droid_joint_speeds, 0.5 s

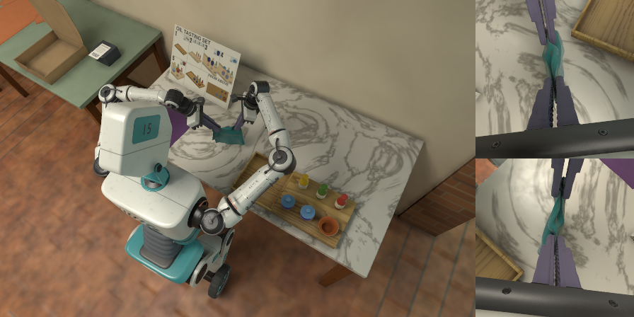R joints 111 28 -100 73 -50 90 -75, 492 -85 151, -19 34 -92, 87 50 1, 4. L joints 103 35 -83 113 -85 68 21, 446 -7 152, 27 -47 -84, -87 -50 0, 6. Torso joints 226. Base. Camera -157 -509 1246, 40 28 -87, 47 -88 -6

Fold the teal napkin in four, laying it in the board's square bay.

[0.12, 0.59, -0.03, 0.31, -0.07, 0.04, 0.26, 0.96, -0.03, -0.58, 0.05, -0.64, 0.19, 0.02, -0.57, 0.96, 0.000, 0.000, 0.000, 0.000]
